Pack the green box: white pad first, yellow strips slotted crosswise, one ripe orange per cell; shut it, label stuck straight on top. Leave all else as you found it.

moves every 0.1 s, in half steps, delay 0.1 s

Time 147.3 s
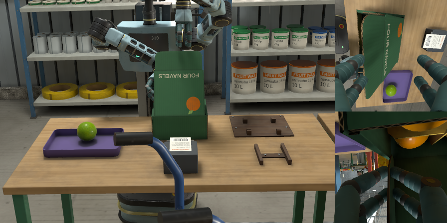C522 R480662704491538408599493488000t519491630i519505629m481508630r481494629e419603762 L508608697498599485504485401074t519545631i519455631m481455631r481545631e552589760

L495544489500508496500
L499524498
hold
hold
hold
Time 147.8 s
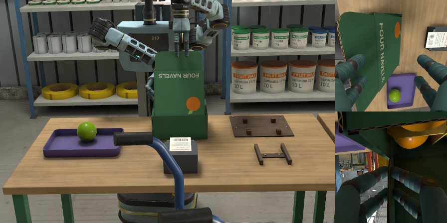C522 R480662704491538408599493488000t519491630i519505629m481508630r481494629e419603762 L507614694500599486498486401074t519545631i519455631m481455631r481545631e550592757

hold
L502508517e514498506
L504518530
L503528537502500499500
L502534535504500500500
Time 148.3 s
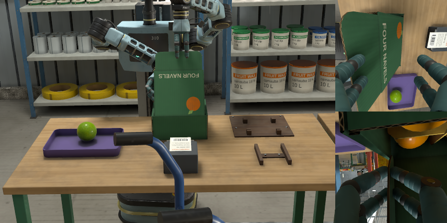C522 R480662704491538408599493488000t519491630i519505629m481508630r481494629e419603762 L508616696500599486498486401073t519545631i519455631m481455631r481545631e552591758

L499538530507500501500i500499500
L499544525509500500500
L498548519511500499500
Rt500507497i499488493m499490495r499512494 L500550513513500500500i500497500m500498500
L499550507515500499500
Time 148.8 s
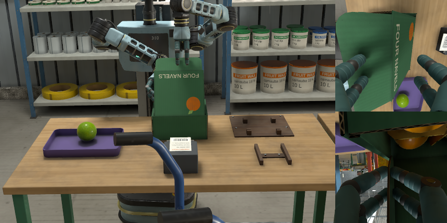C522 R480663704491538408599493488000t519491630i519505629m481508630r481494629e419603762 L508625701500600492498492400073t519545631i519456631m481456631r481545631e557594759

L498552501518500500500m500498501
L497550495520500499500
L499550489522500500500
L499550485524500499500
L498548483527500500500i500501500
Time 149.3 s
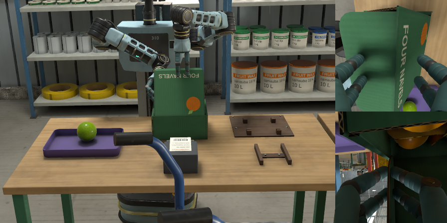C522 R480662704491538408599493488000t519491630i519505629m481508630r481494629e419603762 L508635701500600507498507400075t519545631i519454631m481453631r481545631e555599755

L499548480532500497500m500501500
L499544480535500498500m500502500
L497532486526500498500i500503501m500503500
hold
Li500504501m500504500
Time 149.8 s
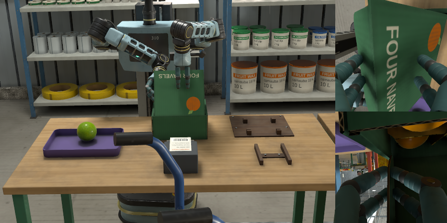C522 R480662704491538408599493488000t519491630i519505628m481508630r481494629e419603762 L508643697500596529498529404076t519545631i519453631m481452631r481545631e543605749

Lm500504500
Li500504500m500505500
Li500504500
Rm499490495r499512493 Li500504500
Ri499488493m499490495r499512493 Li500504500m500504500
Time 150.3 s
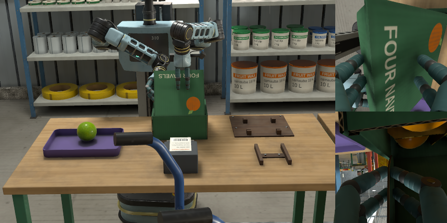C522 R480662704491538408599493488000t519491630i519505629m481508630r481494629e419603762 L508644697501595530498530405074t519545631i519454631m481454631r481545631e542605748

Rt500506498i499490495m499492497r499510495
Rt500503499i500496498m500497499r500504498
Rt500499500i500501500m500501500r500499500
Rt500497500i500503500m500503500r500497500 Lm500504501
Rt500495500i500504500m500504500r500496500
Rt500493500i500508501m500507501r500492501
Rt500494500i500509502r500491501
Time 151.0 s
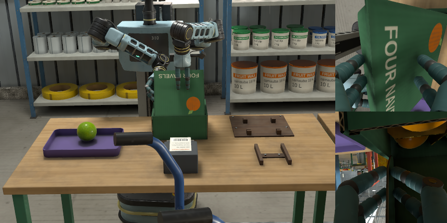C522 R480662704491538408599493488005t519487631i519508629m481511630r481490630e419603762 L508643697501596530498530404074t519545631i519455631m481455631r481545631e542605748

Rt500495500m500505501r500494501 Li500503501
Rt500499500i500505501
R499500507t500501500
R499500516
R499500543m500501500 Li500503500m500503500
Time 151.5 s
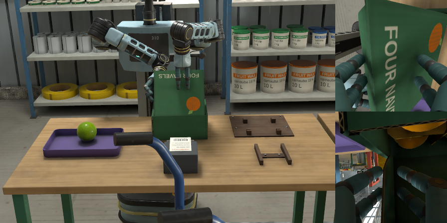C522 R480662704491538408599493488020t519481631i519517631m481517631r481482631e419603762 L508643697501596530498530404073t519545631i519455631m481455631r481545631e542605748

R499500570
R499502588
R495502592 L499500503i500502500
R463500574e485484505 L498506505
R422496546e447474506 L499512512494500501500
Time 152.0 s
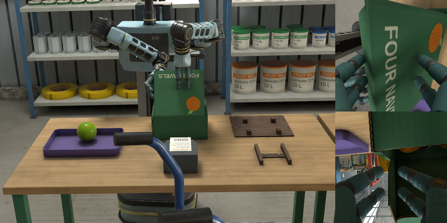C522 R480663718492538408599493488020t519482631i519518631m481518631r481482631e420602762 L508644697501596530498530404073t519545631i519456631m481456631r481545631e542605748

R389496511e413470510 L499520521485500501500m500502500
R375500482e394474515 L499528530478500500500i500501500
R370504460e384480522 L498536537469500500500
R374504449e387486529 L499540538464500500500m500502500
R405504458 L499542538461500502500m500502500
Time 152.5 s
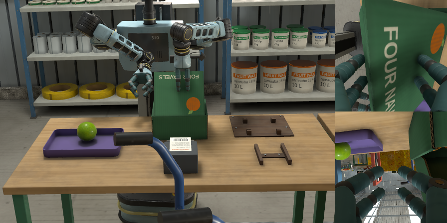C522 R460663720492538408599493488020t519482631i519518631m481518631r481482631e403597765 L508648701501598519498519402073t519545631i519455631m481455631r481545631e553605751

R446502478 L501544538459500503500m500502500
R479502493 L499546534459500503500e567506540
L500546531459500503500t499500500
L499548530459500503500m500502500
L498548528461500502500
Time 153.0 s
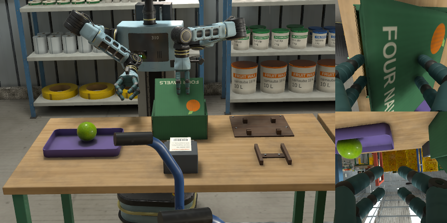C522 R448663714492538408599493488020t519482631i519518631m481518631r481482631e392596768 L508657708500599489498489401074t519545631i519455631m481455631r481545631e569606760

L499538525474500502500
L498526523491500500500
L500512518513500500500
L498504514531500500500t501497501r500497500
L497506513538500499500i500503500m500504501r500495501
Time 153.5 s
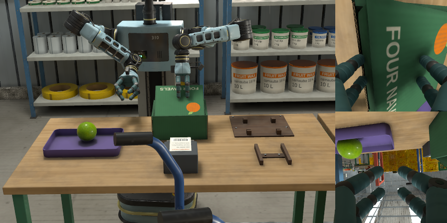C522 R448663714491538408599493488020t519482631i519518631m481518631r481482631e392596768 L508664712500596473499473404077t518548631i519455631m481455631r481549631e575609764

R499498503 L497514513538500499500t500492501i500508500m500509500r500489501
L498526514527500500500t500492500i500509500m500509500r500489501
L500532513t500491500i500509500m500508500r500488500
L500532509t500492499i500508499m500508499r500489499
L501526506r500491499
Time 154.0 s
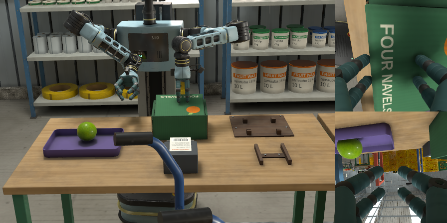C522 R448663714491538408599493488020t519482631i519518631m481518631r481482631e392596768 L508668715500600495499495400061t519541631i519463631m481463631r481542632e572610761

L499518503502500499500t500495499
L499510503t500496500m500504500r500495500
L499500503t500507501i500491501m500491501r500505501
L499492503t500498500i500501500m500502500r500496500
L498470501t500508500i500490500m500490500r500506500
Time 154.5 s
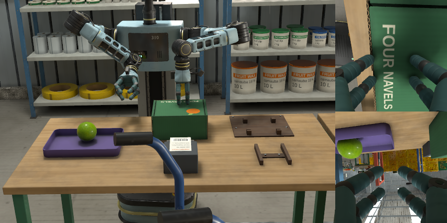C522 R448663714491538408599493488020t519482631i519518631m481518631r481482631e392596768 L508671716500600496499496400052t519535631i519467631m481468631r481537631e572611760

L498446501t500502500i500496500m500496500r500502500e496476504
L499446503t500508500i500490500m500489500r500508500
Lr500506500
hold
L498496501
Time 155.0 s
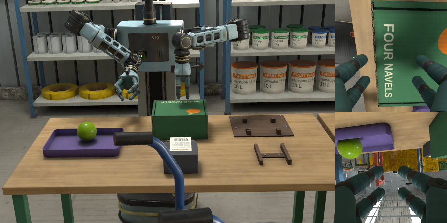C522 R448663714491538408599493488020t519482631i519518631m481518631r481482631e392596768 L508663716500600496499496400070t519544631i519457631m481457631r481543631e571608761

hold
hold
R499464503t500501500i500498500m500497500r500502500 L504482491500518500500
R499432503t500505499i500493498m500492498r500507498 L511464477502536499500
R499424503t500502499i500497499m500497499r500503499 L515452468502548499500
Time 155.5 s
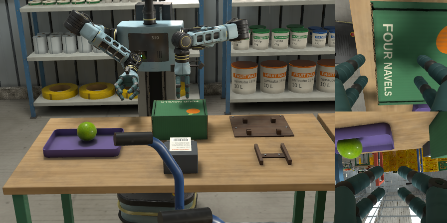C522 R448662714491538408599493488019t519482631i519517631m481517631r481482631e392595768 L508662715500600496497496400073t519545631i519455631m481455631r481545631e571608761

R499440503t500500501i500502501m500502501r500499501 L514452466502550499500
R499464503t500498501m500504501 L510466475500536500500
Ri500503501
hold
Rr500499500
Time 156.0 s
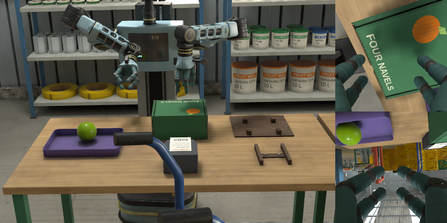C522 R448651714491538408599493488018t519483631i519517631m481517631r481484631e388590773 L511655709499600498468497405073t519545631i519455631m481455631r481545631e569607760

L499498503
hold
L499498503 B502500504
B509500517
B519499535
B527499550
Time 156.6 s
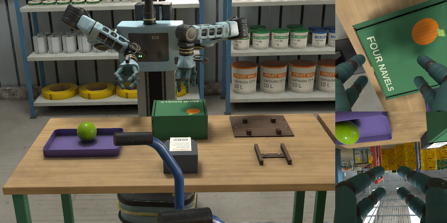C522 R450650713493538408599493490018t519483631i519517631m481517631r481483631e389590770 L513654709499600497470497405073t519545631i519455631m481455631r481545631e571606761

B532499559
B534500563
B532500560
B527499551
B519499537
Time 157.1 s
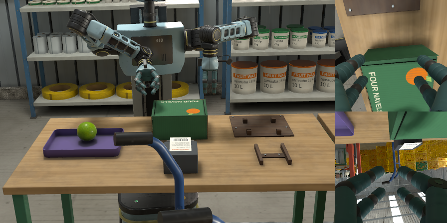C522 R476651693513538408599493511018t519483631i519517631m481517631r481483631e404590737 L538655703500600497491497400073t519545631i519455631m481455631r481545631e583606767

B510500520
hold
hold
hold
hold
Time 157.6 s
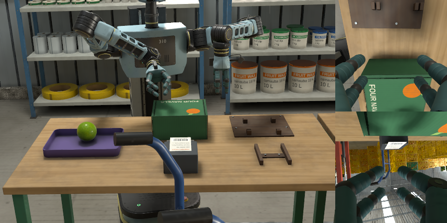C522 R485651690520538409598493518018t519483631i519517631m481517631r481483631e410590727 L547654703500600497498497400073t519545631i519455631m481455631r481545631e587606770

hold
hold
hold
R500498500501502497500
R508500485504512482500
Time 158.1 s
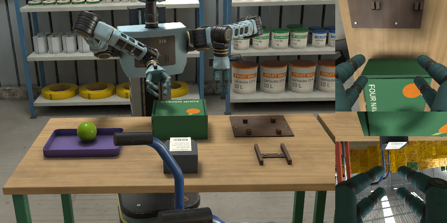C522 R485651689519538410598493518018t519483631i519517631m481517631r481483631e410590727 L547654703500600497498497400073t519545631i519455631m481455631r481545631e587606770

R515502468507524465500
R523502457511534454500
R525502452513536449500
R527500451513538446500e525538479
R525500452513538445500e527538482
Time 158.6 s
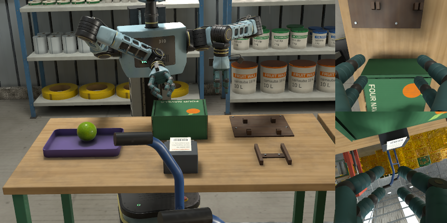C522 R489651682513540409595470501018t519483631i519517631m481517631r481483631e413596724 L547654703500600497498497400073t519545631i519455631m481455631r481545631e587606770

R525502452512536447500e528536484
R524504454512536447500
R524506454511534450500
R523506457510532453500
R521508461509530455500
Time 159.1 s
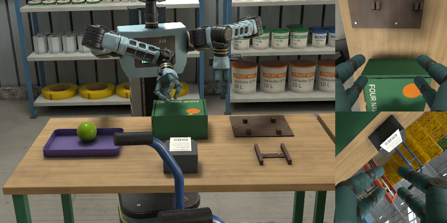C522 R494652672504545411574438472018t519483631i519517631m481517631r481483631e419604720 L547654703500600497498497400073t519545631i519455631m481455631r481545631e587606770

R520514459509530455500
R523530453512536447500
R530550443514542437500e540560491
R529572441514544437500e544570494
R525586443512540443500e546570497
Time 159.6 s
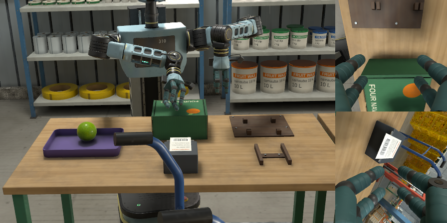C522 R499657662499552415537421451018t519483631i519517631m481517631r481483631e425613718 L547654703500600497498497400073t519545631i519455631m481455631r481545631e587606770

R520588445509530455500
R512580447506520468500
R506554463504510480500
hold
hold
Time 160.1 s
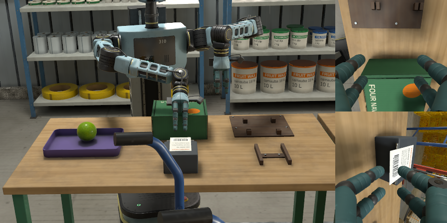C522 R504674650498559419500419441018t519483631i519517631m481517631r481483631e433626718 L547654703500600497498497400073t519545631i519455631m481455631r481545631e587607770

R498500501
R498498501500500500500
hold
hold
R496498502
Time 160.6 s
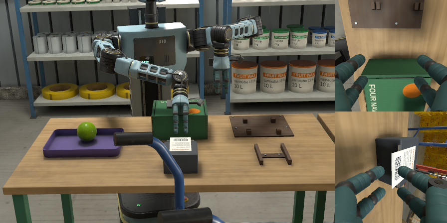C522 R504675649498559419498419441018t519483631i519517631m481517631r481483631e434627718 L547654703500600497498497400073t519545631i519455631m481455631r481545631e587607770

hold
R496500500
R497512490
R496524479
R496526470
R496520466
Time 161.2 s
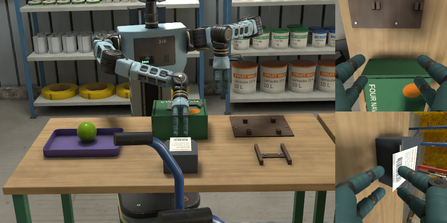C522 R504678647498559419499419441018t519483631i519517631m481517631r481483631e434628718 L547654703500600497498497400073t519545631i519455631m481455631r481545631e587607770

R495512462
R495504462
R496502475
R498500487
hold
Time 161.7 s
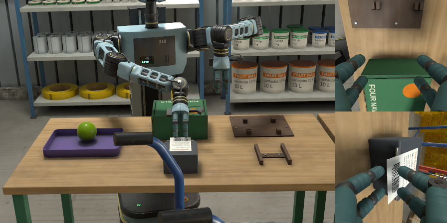C522 R504680640498559419499419441018t519483631i519517631m481517631r481483631e438632719 L547654703500600497498497400073t519545631i519455631m481455631r481545631e587607770

hold
hold
Rt500505500i500495500m500495500r500505500
hold
Rt500505500i500495500m500495500r500505500
Rt500505500i500495500m500495500r500505500
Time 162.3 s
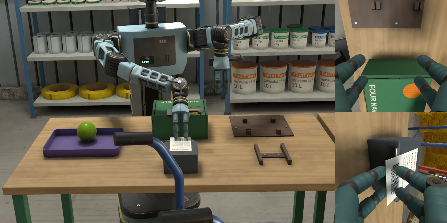C522 R504680639498559419499419441010t519487631i519513631m481513631r481487631e438632719 L547654703500600497498497400073t519545631i519455631m481455631r481545631e587607770

Rt500505500i500495500m500495500r500505500
Rt500505500i500495500m500495500r500505500
Rt500505500i500495500m500495500r500505500
Rt500503498i500496498m500496498r500504498
Rt500506497i500490495m500489495r500510495
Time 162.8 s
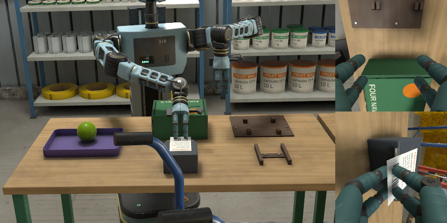C522 R504680639498559419499419441000t519493632i519509632m481509632r481492632e438632719 L547654703500600497498497400073t519545631i519455631m481455631r481545631e587607770

Rt500509495i500484491m500484491r500515492
Rt500509495i500484491m500483491r500515492
Ri500485492
hold
R497494504m500485492 Lt500494500i500506500m500505500r500495500
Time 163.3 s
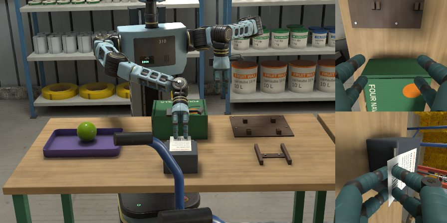C522 R504680639498558419499419442000t519494630i519508630m481508631r481494630e438632719 L547654703500600497498497400073t519545631i519455631m481455631r481545631e587607770

R496480502
R497462499 Lt500495500m500505500r500495500
R498448496e500472500 Lt500495500i500505500m500505500r500495500
R498436496t500507497r500511494 Lt500495500i500505500m500505500r500495500
R498428496 Lt500495500i500505500m500505500r500495500
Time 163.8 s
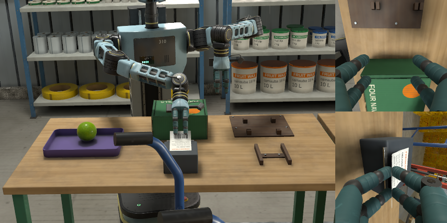C522 R504674638498559419499419441000t519496629i519507630m481507630r481496629e438629719 L547654703500600497498497400059t519537631i519462631m481461631r481538631e587607770

R496430509 Lt500495500i500505500m500505500r500495500
R496434533 Lt500495500i500505500m500505500r500495500
R497436557 Lt500495500i500505500m500505500r500495500
R499438574 Lt500495500i500505500m500505500r500495500
R498440581e475456499 Lt500495500i500505500m500505500r500495500
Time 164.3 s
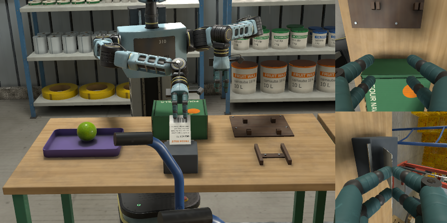C522 R504660644498559419499419441000t519496629i519507630m481507630r481495629e435622718 L547654703500600497498497400044t519529631i519469631m481468631r481532631e587607770

R497444584 Lt500495500i500505500m500505500r500495500
R497454589 Lt500495500i500505500m500505500r500495500
R498468595498500501500 Lt500495500i500505500m500505500r500495500
R499480601 Lt500495500i500505500m500505500r500495500
R497488606 Lt500495500i500505500m500505500r500495500
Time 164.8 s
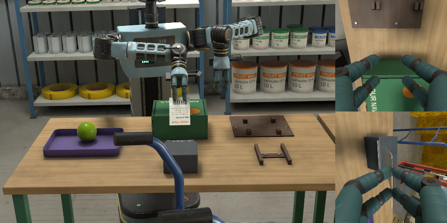C522 R504650662499558419499419442000t519496629i519507630m481507630r481495629e429614718 L547654703500600497498497400029t519522631i519476631m481475631r481525631e587606770

R497496611498502501500e502486504 Lt500495500i500505500m500505500r500495500
R498498613496502502500t500506498i500485493m500485492r500510496e509486504 Lt500495500i500505500m500505500r500495500
R498500613e516488505 Lt500495500i500505500m500505500r500495500
R499500614497500499500e523494506 Lt500495500i500505500m500505500r500495500
R499500614497500499500e526478512 Lt500496500i500505500m500505500r500495500
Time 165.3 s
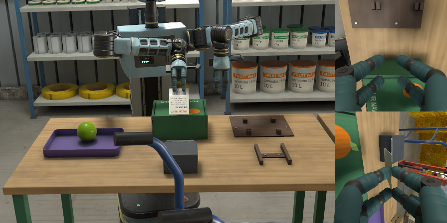C522 R504649685498556417499417444000t519495630i519507630m481507630r481495630e429611719 L547654703500600497498497400014t519514631i519483631m481482631r481517631e587606770

R498500613e536456522 Lt500497500i500505500m500505500r500495500
R497500593498502501500e535448525 Li500505500m500505500r500495500
R497502557e525464519 Lt500497499i500504498m500505498r500495498
Lt500499500i500502500m500503500r500498500
R497502508500500500500 Lt500501500m500501500
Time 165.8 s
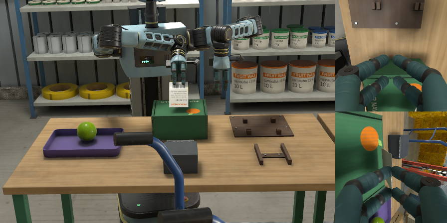C522 R504649704499555416499416445000t519495630i519507630m481507630r481495630e435603722 L547654703500600497498497400003t519509631i519490630m481489630r481510630e587606770

hold
Lt500501500
R499500503
R499516503e507494505
R498532501e511490508 L496500500
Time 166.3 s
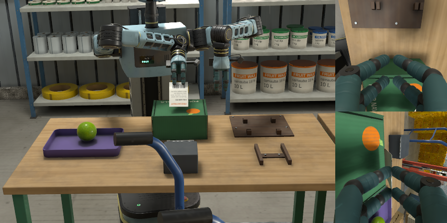C522 R504650704499555416499416445000t519495630i519507630m481507630r481495630e435603723 L547654703500600497498497400004t519510631i519490631m481490631r481510631e587606770

R498540505e514496506 L485502496
R499538512 L469504491
R497534517i500485491 L437508482
R498532519 L408512472
R497530521 L388516464
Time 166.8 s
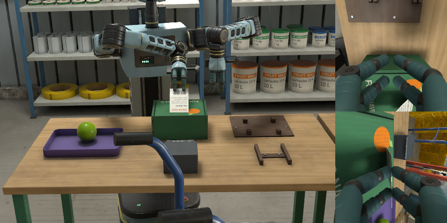C522 R504657705499554416499416446000t519495630i519507630m481507630r481495630e438603724 L541655701500600497498497400004t519510631i519490631m481490631r481510631e585606767

R497530521 L380518461
R498530519 L378518462
R499528516 L380518461
R499520512 L383522462
R496512506 L392526467
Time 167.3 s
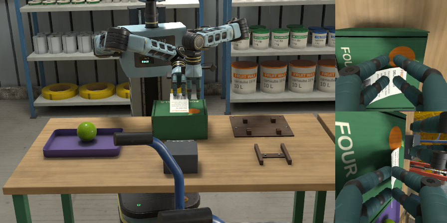C522 R504664709499554416499416446000t519495630i519507630m481507630r481495630e441606724 L516659692500600498498498400004t519510631i519490631m481490631r481510631e569606752

L420536479
R498500501 L455542491
L482544500e488516490
L495538503e498510496
R500500500 L499532503
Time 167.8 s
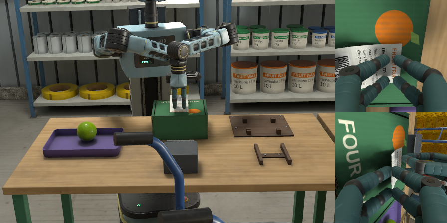C522 R504665709499555416499416445000t519495630i519507630m481507630r481495630e442607724 L504668689500600497498497400004t519510631i519490631m481490631r481510631e557609745

L499524503
R498500501 L499516503
hold
L499508503
hold
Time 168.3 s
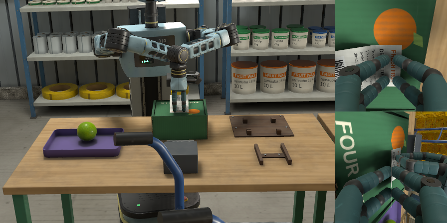C522 R504665709499555416499416445000t519495630i519507630m481507630r481495630e442607723 L504670689500600497498497400004t519510631i519490631m481490631r481510631e557610745

Li500501500m500501500r500499500
Lt500497499i500506498m500506498r500494498
Rt500503499i500492496m500492496r500505498 Lt500494498i500510496m500510496r500490496
Rt500499500i500499500m500499500r500499500 Lt500494498i500510496m500510496r500490496
Rt500498500i500502500m500502500r500498500 Li500506497m500507497r500493497
Rt500496500i500504500m500504500r500496500 Lt500497499i500504498m500505498r500495498
